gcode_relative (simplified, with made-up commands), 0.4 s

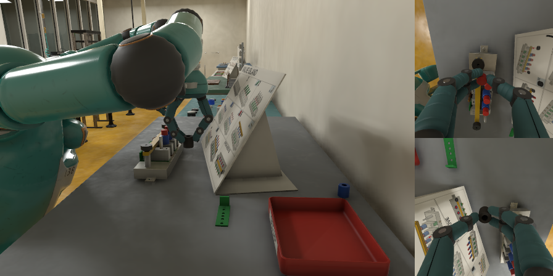R 432 -152 128, 0 1 -100, -96 30 0, 15, tips 0 -16 145, 12 15 146, -12 16 146. L 417 147 134, 1 0 -100, 95 -30 1, 6, tips 0 12 145, 12 -10 146, -12 -13 147. Base. Camera 321 -855 317, 21 94 -27, 98 -22 -2

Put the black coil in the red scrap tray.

T1 G91 G1 X65.1 Y-88.1 Z-19.6 A0.0 B0.0 C0.0 S0.5
T1 M100 (thumb) 0.0 3.0 -0.8
T1 M100 (index) 0.0 -2.2 -0.7
T1 M100 (middle) 0.0 -1.6 -0.6
T2 G91 G1 X0.0 Y0.0 Z0.0 A0.0 B0.0 C0.0 S0.0
